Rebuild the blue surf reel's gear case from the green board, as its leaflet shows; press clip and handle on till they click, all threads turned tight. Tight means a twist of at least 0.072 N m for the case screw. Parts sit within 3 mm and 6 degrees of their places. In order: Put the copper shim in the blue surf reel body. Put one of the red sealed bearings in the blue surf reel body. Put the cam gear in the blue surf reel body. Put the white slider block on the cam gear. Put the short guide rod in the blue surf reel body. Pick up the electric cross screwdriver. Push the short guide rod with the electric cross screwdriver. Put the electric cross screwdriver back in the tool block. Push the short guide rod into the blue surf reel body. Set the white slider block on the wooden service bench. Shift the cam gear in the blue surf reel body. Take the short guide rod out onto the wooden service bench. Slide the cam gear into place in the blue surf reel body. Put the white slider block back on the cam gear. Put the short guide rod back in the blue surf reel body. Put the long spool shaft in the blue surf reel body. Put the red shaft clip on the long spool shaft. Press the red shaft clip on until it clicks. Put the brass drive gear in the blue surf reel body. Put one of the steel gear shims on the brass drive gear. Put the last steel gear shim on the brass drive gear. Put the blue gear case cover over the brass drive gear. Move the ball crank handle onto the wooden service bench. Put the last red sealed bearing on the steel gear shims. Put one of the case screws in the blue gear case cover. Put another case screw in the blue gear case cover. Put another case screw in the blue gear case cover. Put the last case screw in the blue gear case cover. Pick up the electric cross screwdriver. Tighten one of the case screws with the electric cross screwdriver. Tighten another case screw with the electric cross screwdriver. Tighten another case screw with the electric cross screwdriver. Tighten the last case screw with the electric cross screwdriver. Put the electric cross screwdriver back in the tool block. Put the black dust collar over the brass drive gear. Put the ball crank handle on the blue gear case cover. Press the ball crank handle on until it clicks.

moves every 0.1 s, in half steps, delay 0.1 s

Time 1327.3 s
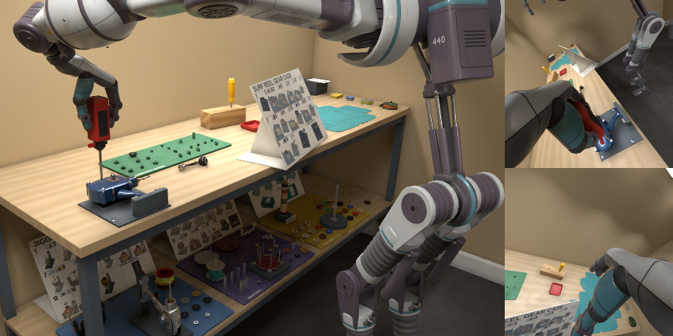C521 R540503693500600500456500590119t521486652i530630654m506630655e644497718 L409583532499600496435496424036t521471653i529415654m506415654e484499471

hold
L500498500
hold
hold
L502512502498498502500
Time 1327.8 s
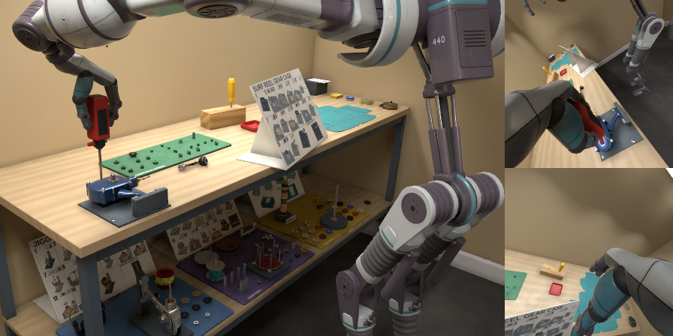C521 R540503693500600500456500590119t521486652i530630654m506630655e644497718 L409583532500600496435496424036t521471653i529415654m506415654e484499471

L503524504496498503500
L502524502496500503500
L500518500
L500512500
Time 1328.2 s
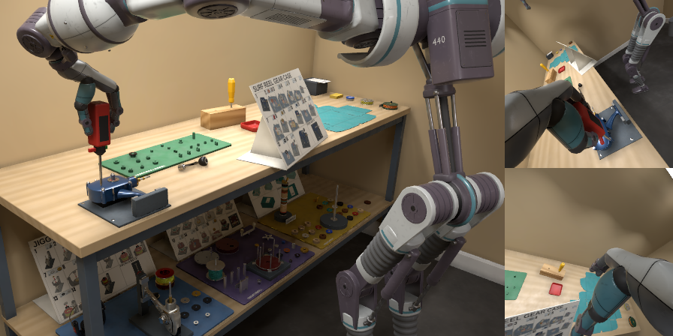C521 R540503693500600500456500590119t521486652i530630654m506630655e644497718 L409588533498600494436494423036t521471653i529415654m506415654e484500472

L500508500
L500504500
hold
hold
